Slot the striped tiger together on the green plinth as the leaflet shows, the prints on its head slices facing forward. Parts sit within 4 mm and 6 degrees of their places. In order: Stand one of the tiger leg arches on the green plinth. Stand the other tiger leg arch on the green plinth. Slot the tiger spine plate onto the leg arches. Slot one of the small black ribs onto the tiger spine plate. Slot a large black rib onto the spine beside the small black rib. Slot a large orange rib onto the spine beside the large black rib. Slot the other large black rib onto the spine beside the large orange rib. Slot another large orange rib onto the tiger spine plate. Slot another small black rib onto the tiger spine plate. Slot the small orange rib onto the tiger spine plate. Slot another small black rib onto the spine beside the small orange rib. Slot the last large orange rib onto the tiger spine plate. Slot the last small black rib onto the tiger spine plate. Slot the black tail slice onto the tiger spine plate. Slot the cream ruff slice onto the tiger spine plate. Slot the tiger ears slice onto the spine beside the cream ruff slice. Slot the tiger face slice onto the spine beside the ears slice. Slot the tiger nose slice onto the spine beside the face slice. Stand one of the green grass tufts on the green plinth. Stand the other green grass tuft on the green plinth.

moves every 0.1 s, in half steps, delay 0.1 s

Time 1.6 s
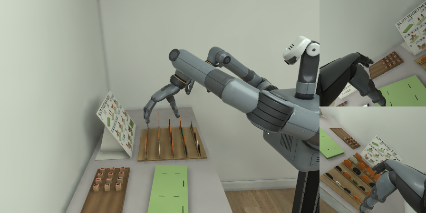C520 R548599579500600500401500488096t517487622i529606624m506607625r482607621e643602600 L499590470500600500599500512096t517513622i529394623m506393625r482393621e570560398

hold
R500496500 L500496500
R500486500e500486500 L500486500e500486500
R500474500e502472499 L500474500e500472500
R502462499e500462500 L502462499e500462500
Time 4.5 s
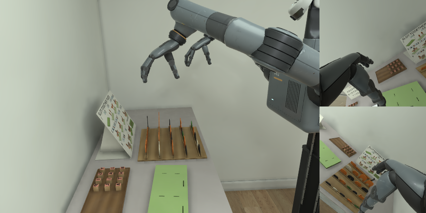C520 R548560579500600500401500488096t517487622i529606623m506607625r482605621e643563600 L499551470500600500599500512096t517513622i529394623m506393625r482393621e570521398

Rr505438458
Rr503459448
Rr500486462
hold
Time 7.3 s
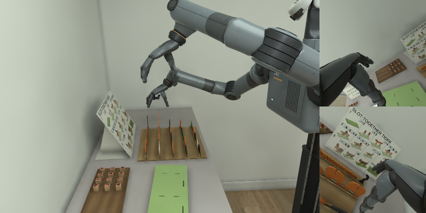C520 R490629611496600500400496498096t517487622i529606623m506607625r487540567e596601583 L499551470500600500599500512096t517513622i529394623m506393625r482393621e570521398

hold
R501510497500498500500t500505501i500496501m500495500
R501520497t500510502i499490501m500489500
R501524497t500514502i499489501m500488500
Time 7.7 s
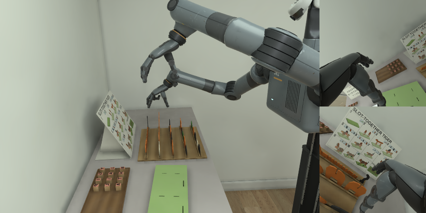C520 R490631610496600500400496497096t517489622i529603624m506604625r487540567e597601582 L499551470500600500599500512096t517513622i529394623m506393625r482393621e570521398

R500520500t500512501i499488500m500488500
Rt500507500i499489500m500488500
Ri499489500m500488500
Rt500503498i499489500m500488500
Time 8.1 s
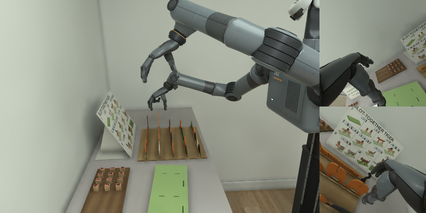C520 R490634611496600500400496497067t517504625i527587625m506588625r487540567e597602582 L499551470500600500599500512096t517513622i529394623m506393625r482393621e570521398

Rt500509500i499489500m500488500
Rt500511500i499488500m500488500
Rt500511500i499490500m500493500
Rt500510500m500495500
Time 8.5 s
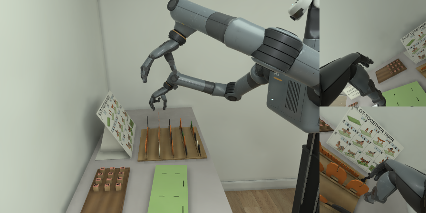C520 R490634610496600500400496497044t517512624i526573625m506573625r487540567e597602582 L499551470500600500599500512096t517513622i529394623m506393625r482393621e570521398

Rt500510500m500496500
Rt500502499i500497499m500497499
Rt501511498i499493499m500492498r500500498
R501506497t500503500i500501500m500499500r500500499
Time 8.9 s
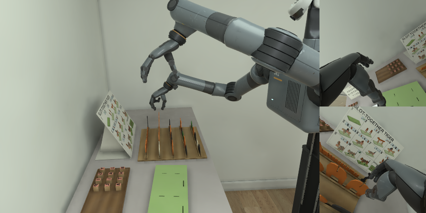C520 R490634610496600500400496497030t517521623i525567624m506568624r487540567e597602582 L499551470500600500599500512096t517513622i529394623m506393625r482393621e570521398

R500526494t500505500i500499500m500499500
R499546492t499499501i500503500m500503501r500500501
R498558494
R499558496
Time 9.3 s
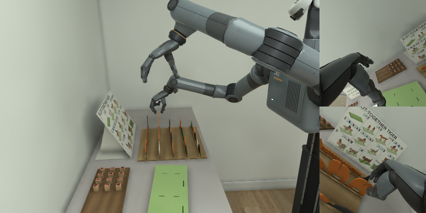C520 R490641609496600500400496497024t517526623i525567624m506567624r487540566e598604580 L499551470500600500599500512096t517513622i529394623m506393625r482393621e570521398

R500548500m500501500
R500532500
R502514499
R502502499
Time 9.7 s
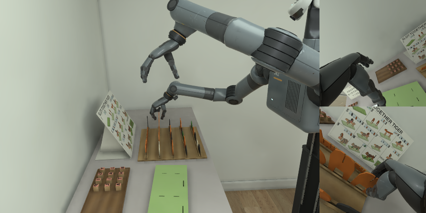C520 R490650609497600500400497497026t517525624i525568624m506568624r487540567e597606578 L499551470500600500599500512096t517513622i529394623m506393625r482393621e570521398

hold
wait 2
Rt500505500i500498500m500497500
R500500500t500506500i500496500m500495500
Rt500506500
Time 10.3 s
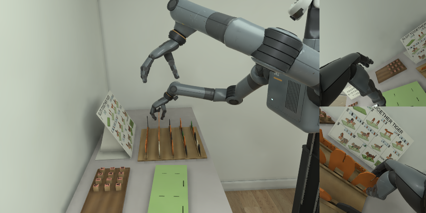C520 R490650609496600500400496497022t517527624i525567624m506566624r487540567e598607578 L499551470500600500599500512096t517513622i529394623m506393625r482393621e570521398

Rt500505500i500496500m500495500
Rt500505500i500496500m500495500
Rt500505500i500496500m500495500
Rt500505500i500496500m500495500
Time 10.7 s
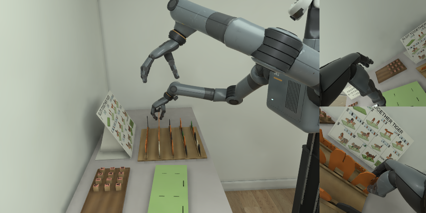C520 R490650609496600500400496497010t517534624i525561624m506560624r487540567e597606578 L499551470500600500599500512096t517513622i529394623m506393625r482393621e570521398

Rt500505500i500496500m500495500
Rt500505500i500496500m500495500
Rt500505500i500496500m500495500
Rt500500499i500496500m500500499
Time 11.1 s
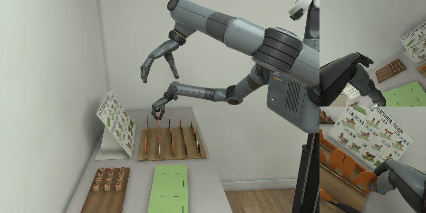C520 R490650609496600500400496497001t517538624i524557624m506555625r487540567e597606578 L499551470500600500599500512096t517513622i529394623m506393625r482393621e570521398

Rt500500499i500495500m500501499
Rt501511497i500497499m500494498
Rt503524491i499493496m500488495r500500497
Rt505534484i499487493m500484492
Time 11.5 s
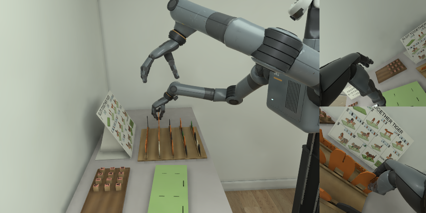C520 R490650609496600500400496497000t516539624i524554625m506554625r487540567e597606578 L499551470500600500599500512096t517513622i529394623m506393625r482393621e570521398

Rt505534484i499485493m500483491r500500497
Rr500500497
Rt505532484m500483490r500500497
Rr500500497
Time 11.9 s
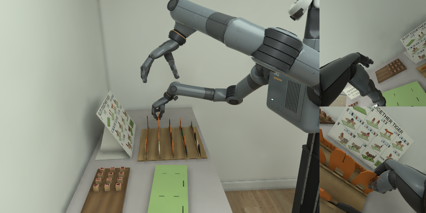C520 R490650609496600500400496497000t516542624i524555624m506555625r487540562e597606578 L499551470500600500599500512096t517513622i529394623m506393625r482393621e570521398

hold
Rm500482490r500501497
Rt507531484r500497499
hold
hold
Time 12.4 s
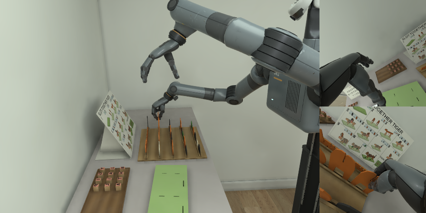C520 R490650609496600500400496497000t516541624i524555624m506554625r487539559e598606578 L499551470500600500599500512096t517513622i529394623m506393625r482393621e570521398

hold
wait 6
R500484500 L508496474500496500500
R500466500 L515494444500492500500
R501436497 L522490419500490500500
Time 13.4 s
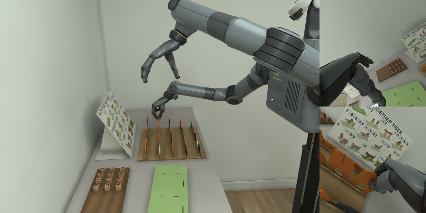C520 R490648610496600500400496497000t517541624i524555624m506555625r487537559e598606578 L500551467500600500599500514096t517513622i529394623m506393625r482393621e570521396

R503412495 L526488401500488500500
R503398497 L530488393500486500500
R501396497 L530488393500486500500
R501400497 L529488396499486498500
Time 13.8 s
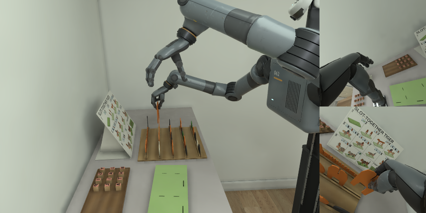C520 R490629609496600500400496497000t517541624i524555624m506553625r487537559e597602582 L506548446499600500597501524096t517513622i529394623m506393625r482393621e578521382

R502408493498498501500 L527490395499486498500
R504430467496492501500 L527488395499486498500
R509452436497484503500 L528488394499486498500
R511472418496476506500 L530488393500484500500
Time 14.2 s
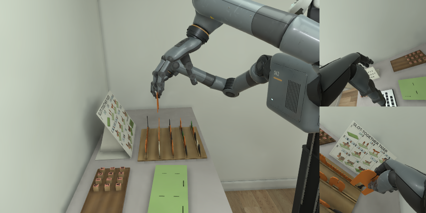C520 R490612604495600498400495493000t517541624i524555624m506553625r487537559e596597585 L512546423500600500594500534096t517513622i529394623m506393625r482393621e591522368

R513488410492470509500 L530488393500486500500
R513498410490466509500 L529488396499486498500
R511504410490464509500 L528488398497486499500
R511508410490464509500 L525490397498486501500
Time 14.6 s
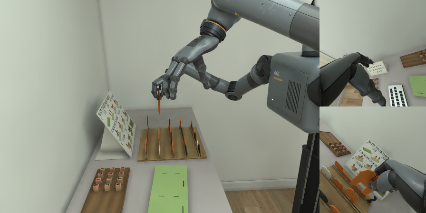C520 R493609584490599492405488471000t517541624i524555624m506553625r487537559e598602583 L518543400500600500590500544096t517513622i529394623m506393625r482393621e605524359

R511508410490466509500 L525490401500486500500
R513506410490466509500 L523490417499488498500
R513508410490466509500 L517492437500492500500
R511512412490466509500 L508496468500496500500
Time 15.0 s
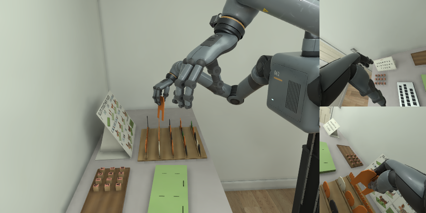C520 R495610564486597482417478449000t517541624i524555624m506553625r487537559e600607579 L523541380500600500585500552096t517513622i529394623m506393625r482393621e617526354

R509512413490466509500
R509510413490466509500 L498500501
R509512413490466509500
R509510411490466509500 L500500500
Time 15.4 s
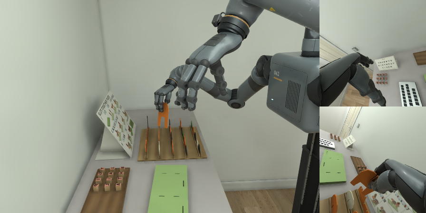C520 R498613545484595472434469431000t517541624i524555624m506553625r487537559e600611575 L524541378500600500585500553096t517513622i529394623m506393625r482393621e619527353

R510510408490466509500
R511512410490466509500e481516468
R511516412490466509500e481514466
R510522415492466509500e479512467
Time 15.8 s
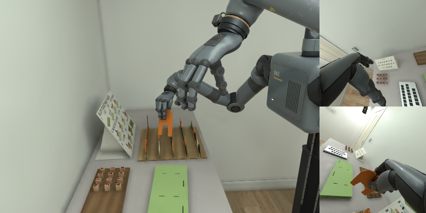C520 R500615524486591461457459420000t517541624i524555624m506553625r487537559e597614569 L524541377500600500585500553096t517513622i529394623m506393625r482393621e619527353

R508530415492466509500
R507540420491466511500
R508552428491466511500
R506566441490466509500
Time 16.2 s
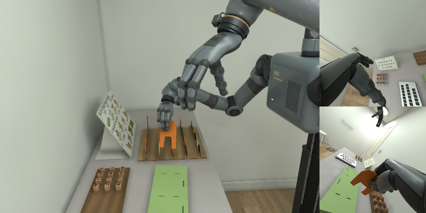C520 R502623506490588453482452414000t517541624i524555624m506553625r487537559e592616562 L524541377500600500585500553096t517513622i529394623m506393625r482393621e619527353

R502576455492468509500
R501586470494474506500
R501582483496484506500
R502562493499492503500
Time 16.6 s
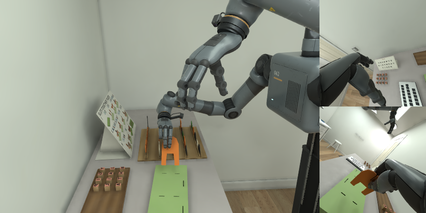C520 R503640496497584446503447416000t517541624i524555624m506553625r487537559e587617555 L524541377500600500585500553096t517513622i529394623m506393625r482393621e619527353

R502536499
R501516502
hold
hold
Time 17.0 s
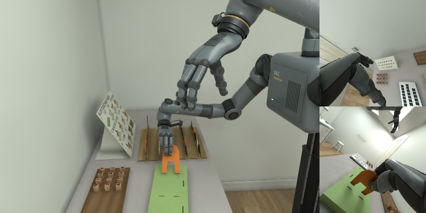C520 R503647496497584446506446416000t517541624i524555624m506553625r487537559e587618553 L524541378500600500585500553096t517513622i529394623m506393625r482393621e619527353

hold
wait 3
R499506503503500501500
R497512505504500501500
R499510509
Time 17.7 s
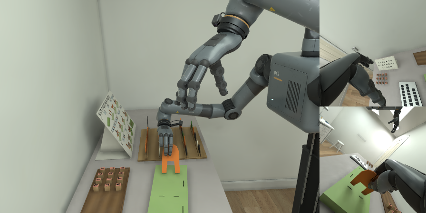C520 R503647496497585447506447415000t517541624i524555624m506553625r487537559e587618553 L524541378500600500585500553096t517513622i529394623m506393625r482393621e619527353

R501506510
R501506510
R501504508503500501500
R501498496513500500500
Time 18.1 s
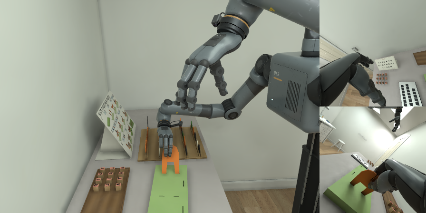C520 R503649498497585448506448415000t517541624i524555624m506553625r487537559e587618553 L524541378500600500585500553096t517513622i529394623m506393625r482393621e619527353

R500492481525500498500
R500488473533500498500
R499490471533500498500
R498492469533500498500
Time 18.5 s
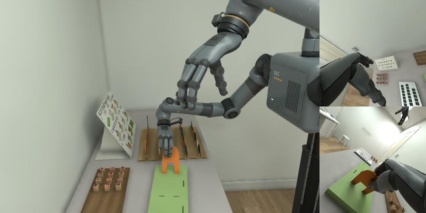C520 R503648496497592462506462408000t517541624i524555624m506553625r487537559e585616554 L524541378500600500585500553096t517513622i529394623m506393625r482393621e619527353

R498496469533500498500
R498496469531500498500
R498498469529500499500
R498498480519500500500
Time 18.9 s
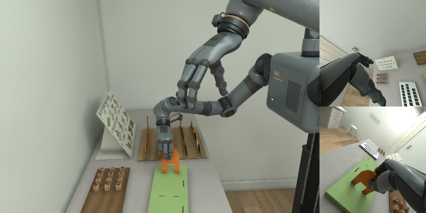C520 R502647490499599486505486401000t517541624i524555624m506553625r487537559e580614552 L524541378500600500585500553096t517513622i529394623m506393625r482393621e619527353

hold
hold
hold
hold
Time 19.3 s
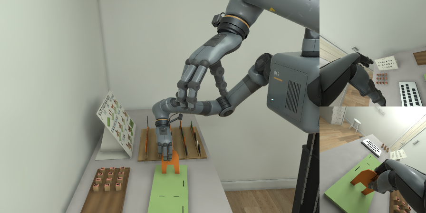C520 R502647488499600494505494400000t517541624i524555624m506553625r487537559e577612551 L524541377500600500585500553096t517513622i529394623m506393625r482393621e619527353

hold
hold
hold
R502504499499500498500
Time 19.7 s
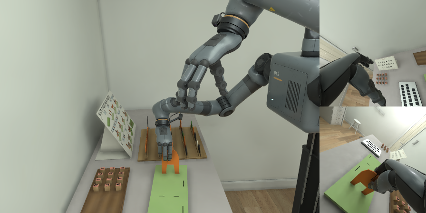C520 R502647488499600494505494400000t517541624i524555624m506553625r487537559e577612551 L524541377500600500585500553096t517513622i529394623m506393625r482393621e619527353

R503508501499498498500
R500510500
R500510500
hold
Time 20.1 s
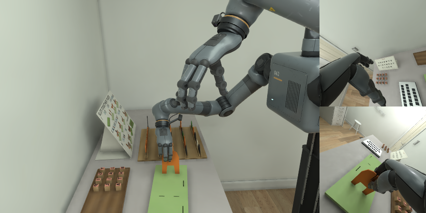C520 R502649488500600494506494400000t517541624i524556624m506553625r487537559e577612551 L524541378500600500585500553096t517513622i529394623m506393625r482393621e619527353

hold
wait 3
Rt503517494i499492497m500491496
Rt500499500i500499500m500499500
Ri500501500m500501500
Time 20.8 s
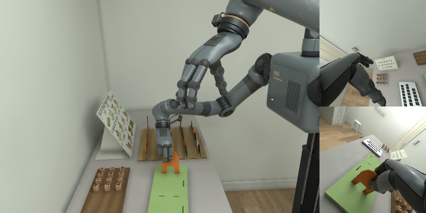C520 R502649488500600494506494400000t517541624i524556625m506554625r487537559e578612551 L524541377500600500585500553096t517513622i529394623m506393625r482393621e619527353

Rt500499500i500502500m500502500
Rt500499499m500502499
Rt500498500i500503500m500503500
Rt500491500i501508500m500508500r500501503
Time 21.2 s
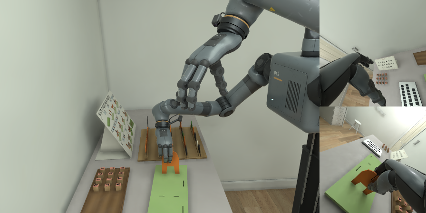C520 R502649488500600494506494400002t517538624i524558625m506556625r487537559e578613551 L524541378500600500585500553096t517513622i529394623m506393625r482393621e619527353

Rt500487500i501512500m500512500r500501504
Ri501508500r500501504
Ri500503500r500502504
Rt500498500r500502504
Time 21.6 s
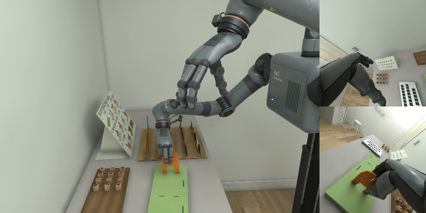C520 R502649488500600494506494400025t517526624i525569625m506567625r487538563e578613551 L524541377500600500585500553096t517513622i529394623m506393625r482393621e619527353

hold
R500492500
R500480500
R500460500
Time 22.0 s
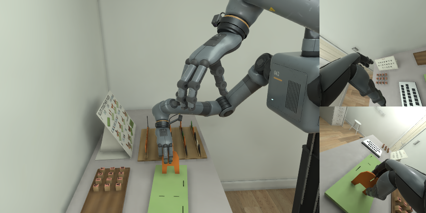C520 R502648488500600494506494400027t517525624i525568625m506568625r487540567e578612551 L524541378500600500585500553096t517513622i529394623m506393625r482393621e619527353

R500436500
R500428513500504500500
R497438535500510500500
R495456556499520498500
